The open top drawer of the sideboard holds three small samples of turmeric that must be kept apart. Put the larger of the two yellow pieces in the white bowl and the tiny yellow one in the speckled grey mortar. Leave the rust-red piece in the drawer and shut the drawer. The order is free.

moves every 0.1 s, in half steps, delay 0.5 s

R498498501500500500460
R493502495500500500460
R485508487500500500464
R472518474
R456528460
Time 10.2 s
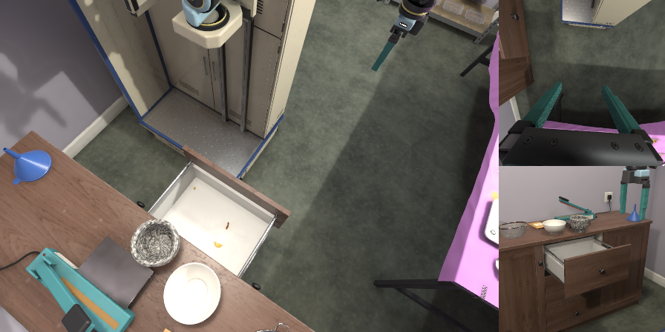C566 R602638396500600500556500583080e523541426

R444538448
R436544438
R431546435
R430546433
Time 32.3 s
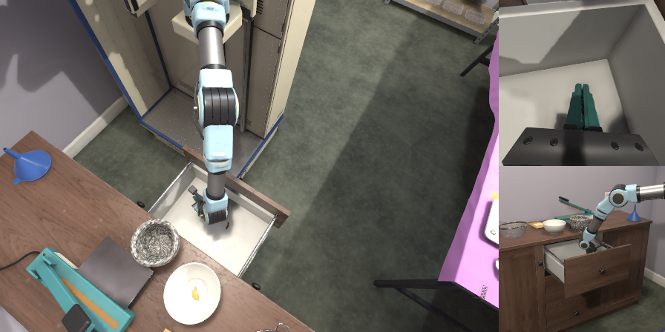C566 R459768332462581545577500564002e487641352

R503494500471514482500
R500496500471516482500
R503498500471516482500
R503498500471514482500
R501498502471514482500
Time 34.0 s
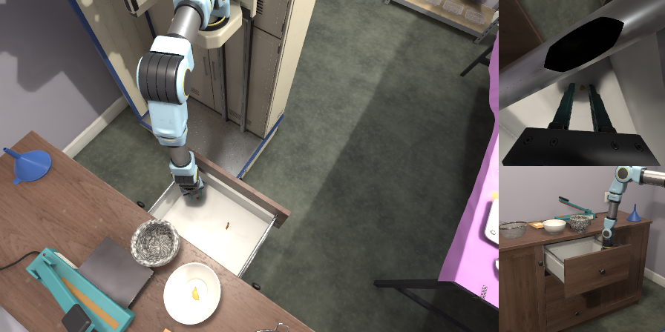C566 R459766332501600500591499541026e460615352

R500508500
R498508501
R500510500
R500498500
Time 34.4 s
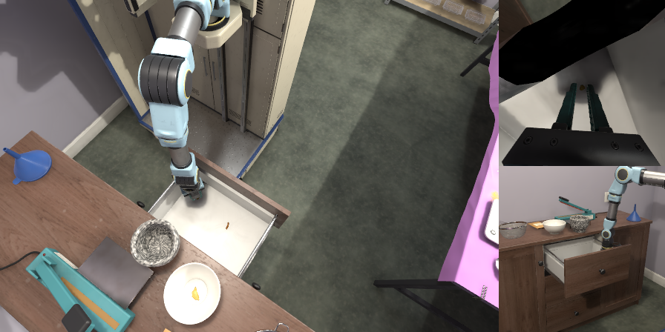C566 R460768331500600500591500541020e462616352

hold
hold
hold
hold
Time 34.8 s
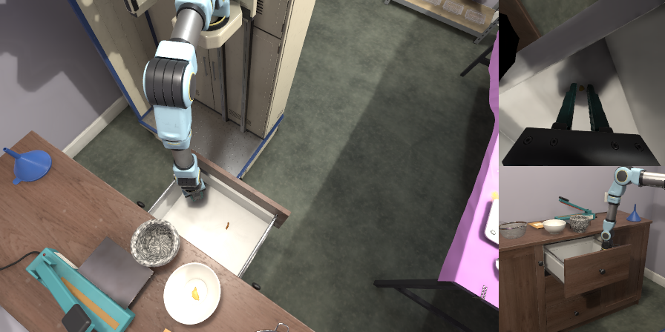C566 R460769331499600500591501541020e462618351

hold
R501498502500500500497
R501500502500500500496
hold
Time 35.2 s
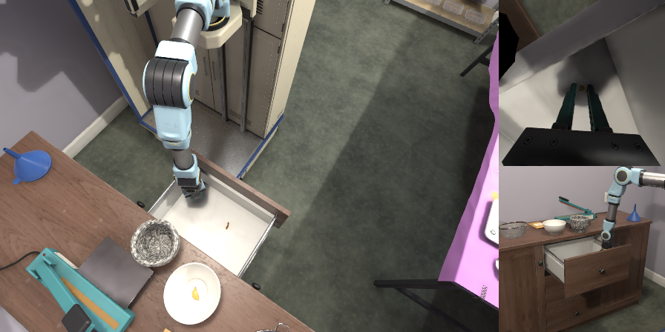C566 R460769331499600500591501541020e462618351

R500500500500500500497
hold
R497500500500500500497
hold
R497500500500500500497
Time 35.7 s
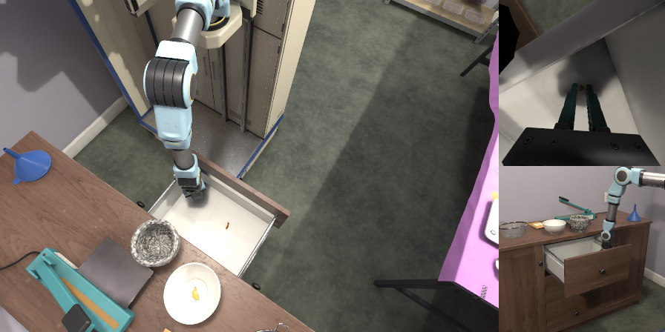C566 R461769331499600500591501541016e462618351

hold
hold
hold
hold
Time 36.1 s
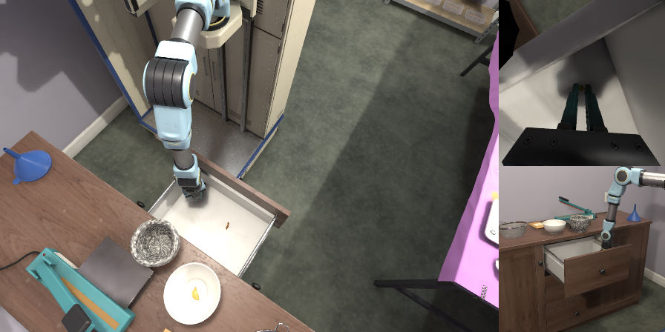C566 R461769331500600500591500541011e462618351

R499488498
R498472494
R495450487
R492432481
R489414476
R488400471
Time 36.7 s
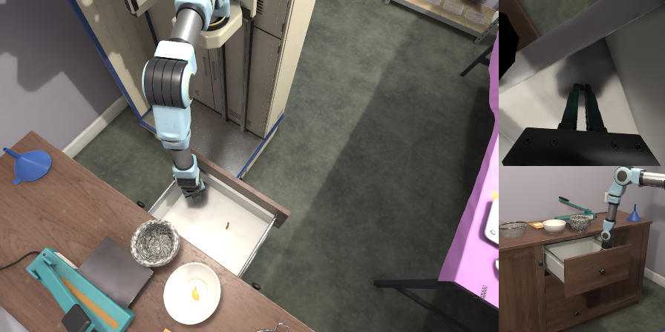C566 R460769331500600500591500541010e462618351

R488396471
R488396471500502500500
R486396473500504500500
R485396474500506500500
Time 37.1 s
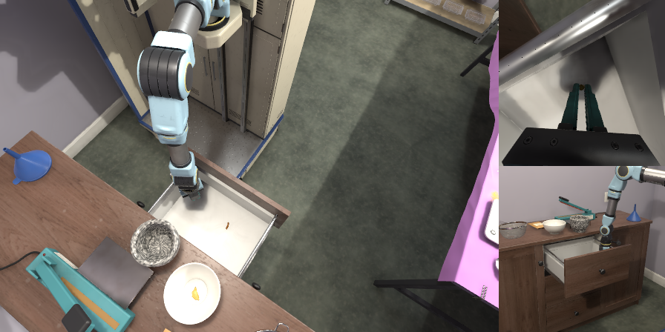C566 R459760328500600500591500541010e461609353

R483396472500510500500
R485396471502512499500
R487398470502512499500
R485398468500512500500
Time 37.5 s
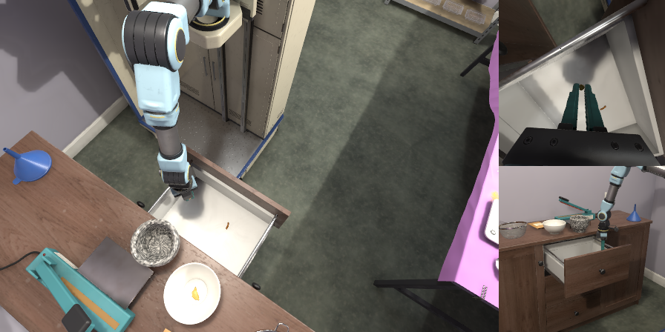C566 R457738322500600500592501540010e459592357

R485402461500512500500
R484406454500512500500
R483414440500512500500
R485426428500512500500
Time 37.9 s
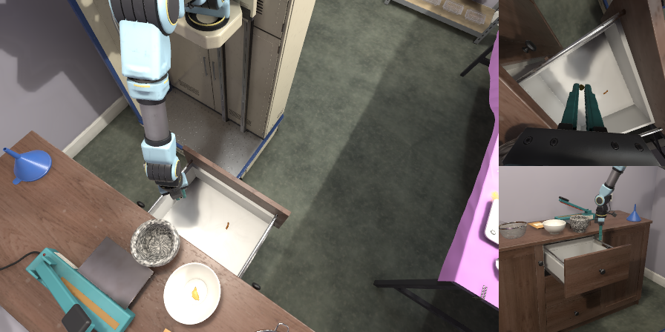C566 R453716315500600500594500534010e458577365

R486448414500510500500
R487470409500508500500
R489490415500508500500
R492502425
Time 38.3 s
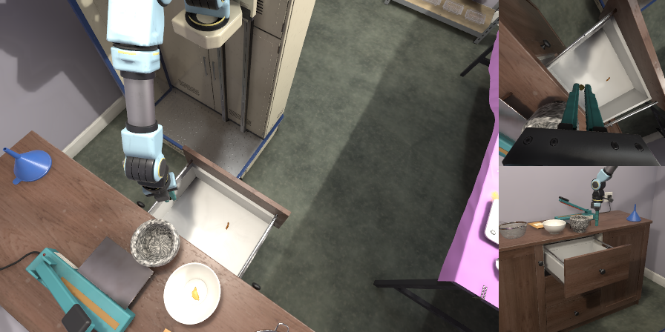C566 R450695307500600500597500525010e459567370

R495508445497502500500
R497508464
R498504478
R499502488
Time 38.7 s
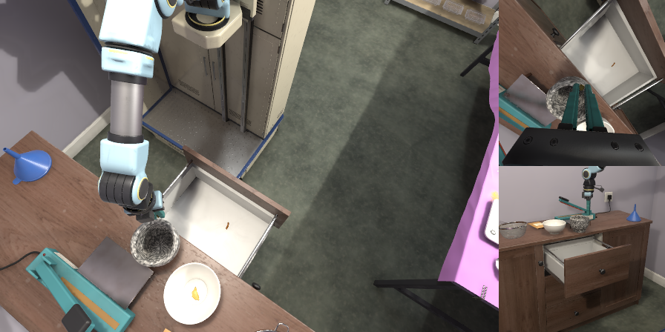C566 R447684289500600500598500518010e459574366

R499500496500500500500
R500498500
hold
hold
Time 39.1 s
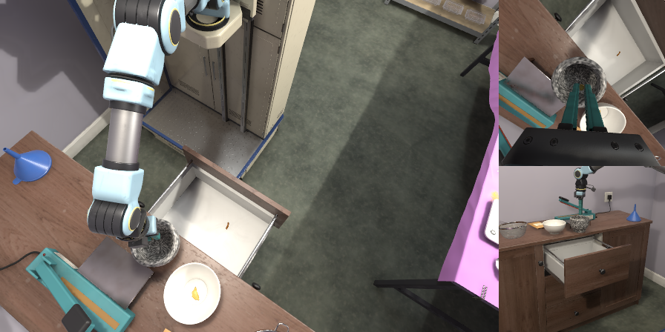C566 R445685276500600500599500515010e458588359

R498508501
R498522501
R498542504
R498556504
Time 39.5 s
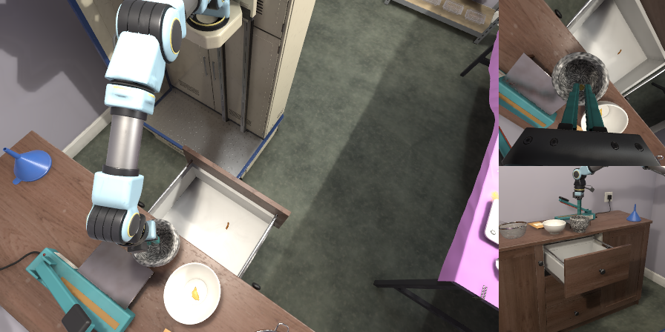C566 R445685275500600500599500515010e458589358

R497560502
R498558504
R498546504
R500536503
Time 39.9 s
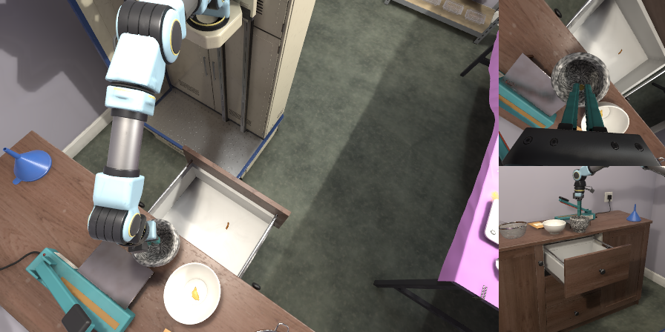C566 R445688275500600500599500515010e458591358

R498524501
R500516503
hold
hold
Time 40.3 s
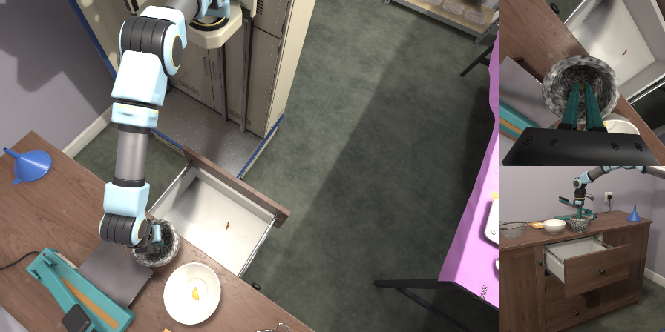C566 R445702276500600500599500515010e457599356

hold
R500498500500500500508
hold
hold
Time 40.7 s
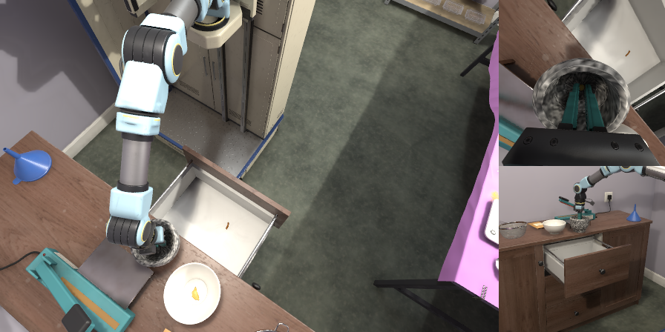C566 R444707276500600500599500515010e457601355

hold
hold
hold
R498486501498502501500
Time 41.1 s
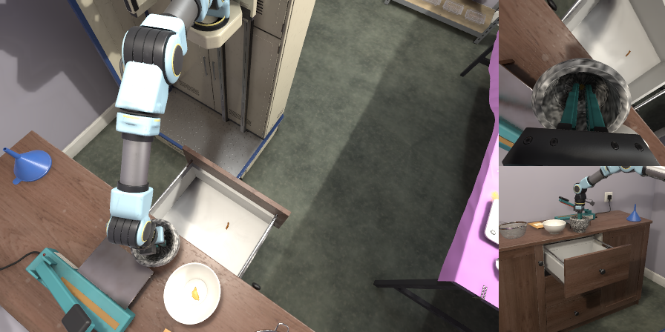C566 R444707276500600500599500515016e457601355

R498470501497502500500
R498446501496504501500
R501430507493508501500
R510414520490510503500
R518412536488512504500
R537430554487514503500
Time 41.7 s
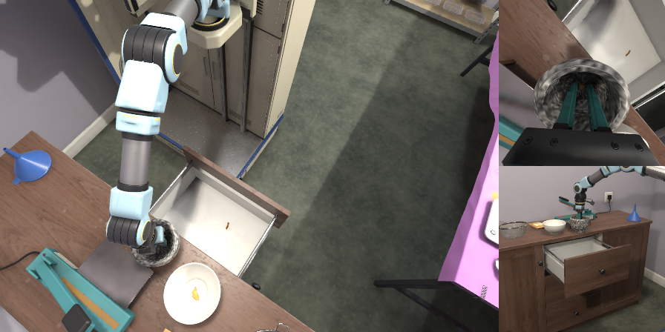C566 R444704276500600499599500515018e457599356

R551456572487516503500
R560486580487516503500
R560506580485518504500
R562522579485518504500
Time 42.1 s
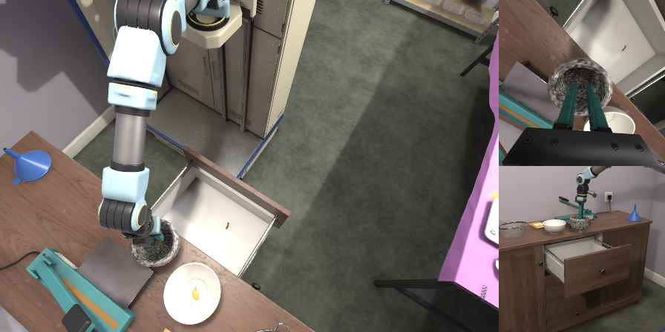C566 R446690278498600493600503509018e459586360

R563530578485518504500
R559536576482518504500
R559538576482518504500
R559538573484520505500
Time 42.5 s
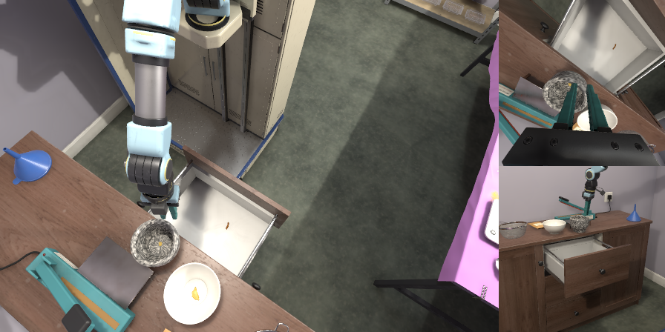C566 R457683293495598483600505497018e468564372

R559540573484520505500
R559542573482518504500
R558542571482518504500
R560546570485518504500
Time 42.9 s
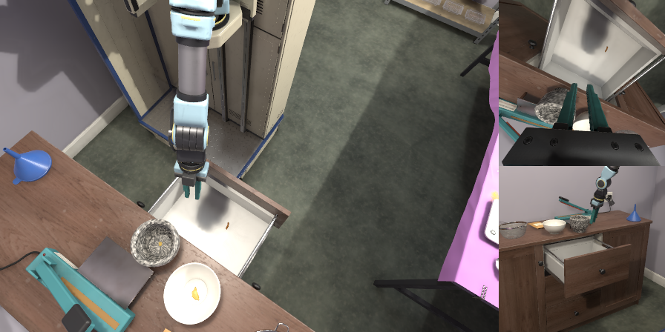C566 R470690309489595471598506482018e483556379

R559550568485518504500
R555556564485516504500
R554562557485516504500
R548574541485516504500
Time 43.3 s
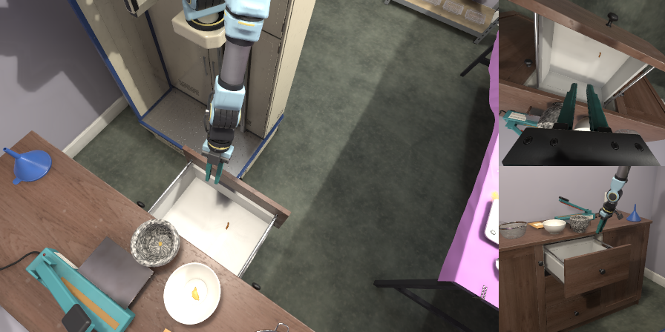C566 R484700327481590460594505466018e512560385

R538584526487514503500
R526582510490510503500
R517570499491508502500
R509552495496506501500
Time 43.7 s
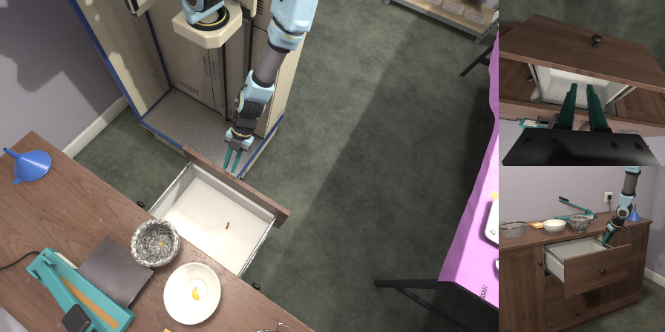C566 R496712340473584453589503454018e536573392

R503534495497504500500
R501520494
R500512497
hold
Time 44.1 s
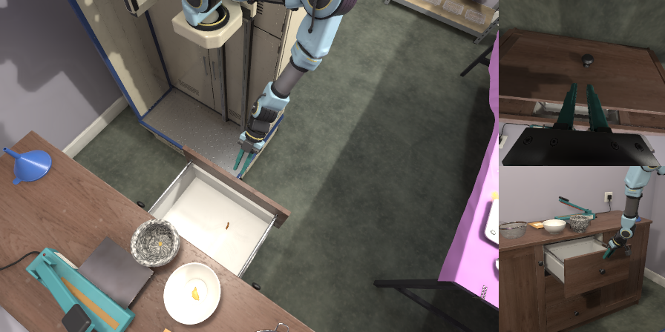C566 R502727343467580449585501447018e549590395

hold
hold
hold
hold
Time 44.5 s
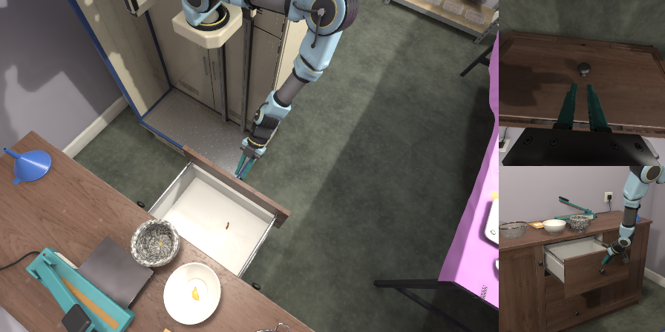C566 R503734342466579449584500445018e553601394

R497500500
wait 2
R500498500
hold
R499498498
R496498495
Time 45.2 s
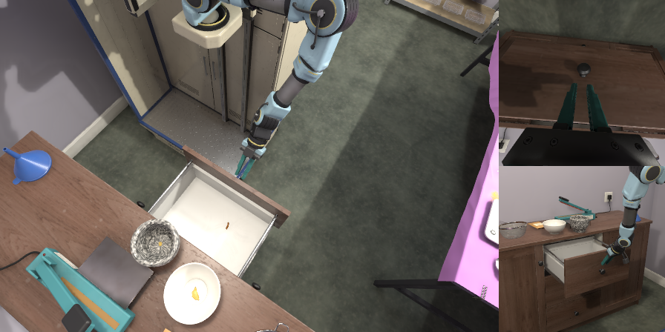C566 R503735342466579449584500445018e553601394

R494498492
R490498487
R484498480
R479500470
R477500464
R472498458
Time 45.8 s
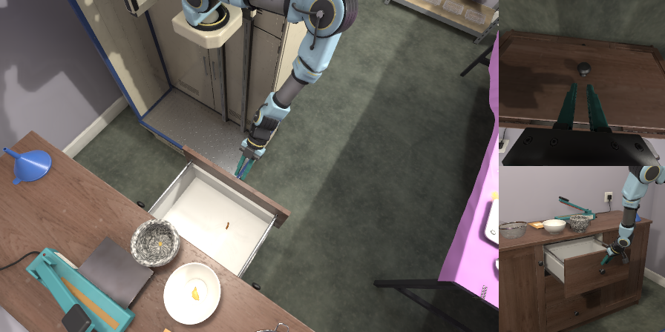C566 R502735341466579449584500445018e552601393

R463498443
R455498433
R452498429
R448498421
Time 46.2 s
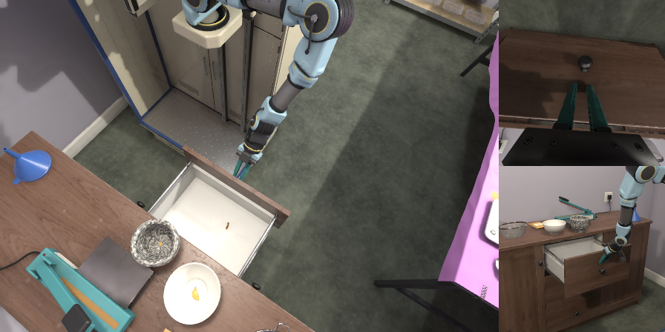C566 R500735337466579449584500445018e550601390

R445496416
R443496415
R443496415
R443496415
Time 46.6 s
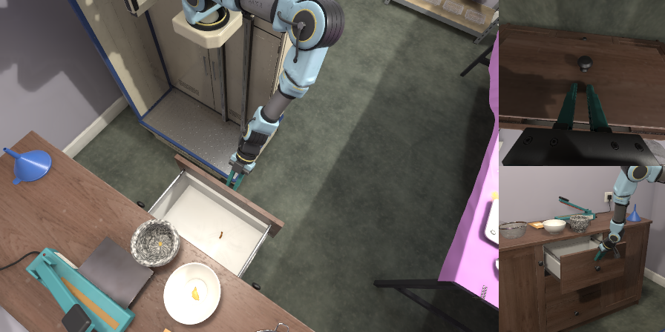C566 R492735325466580450584500445018e540601379

R443496415
R447494419
R451494427
R458494436
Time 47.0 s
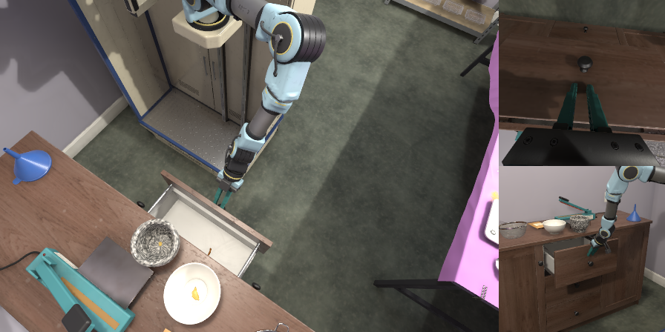C566 R482735310467580450583500445018e532602372

R461494444
R469494453
R475494461
R482494474
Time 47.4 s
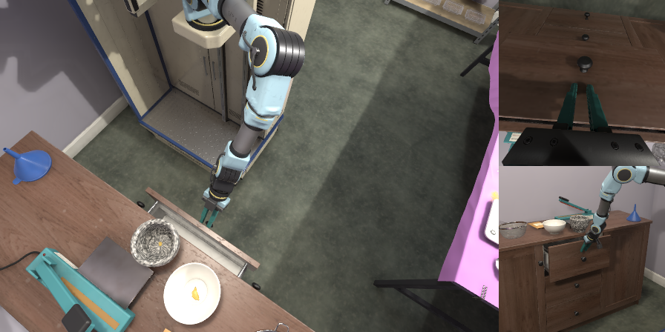C566 R472735294467580450583500445018e520606364

R487494480
hold
R493494491
hold
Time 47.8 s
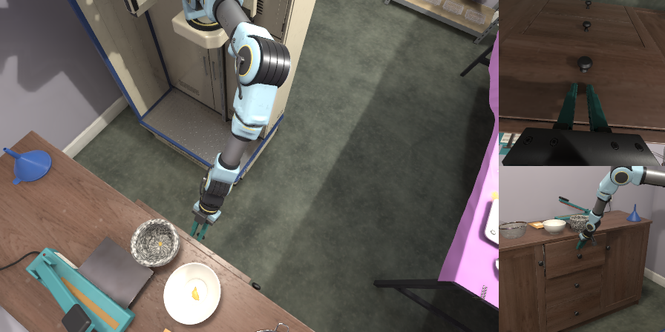C566 R465735284467580450583500445018e513609360

hold
R494494492
R490494487
R488494484
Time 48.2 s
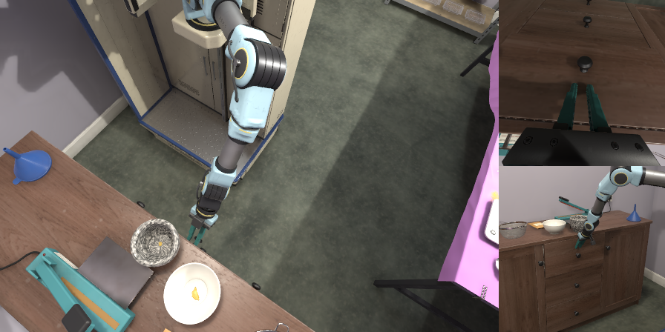C566 R464735282467580450583500445018e511610359

R488494484
R489494486497500502500
R489494483
R489494483
R489494483
R488494484
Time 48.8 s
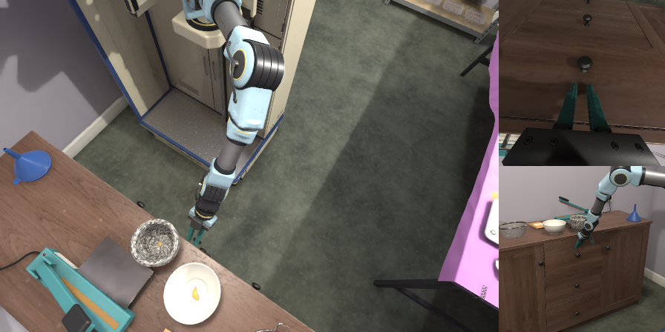C566 R463735280467580450583500445018e510611358

R500498500500500500500
R500496500498500501500
hold
hold
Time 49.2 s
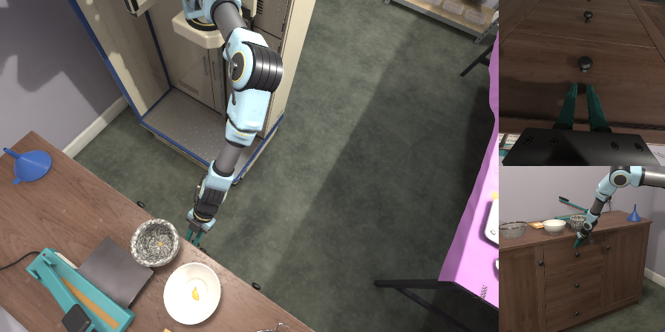C566 R462735279466580450583501445018e509612358

hold
hold
R503492508497500500540
R511484517497500500540
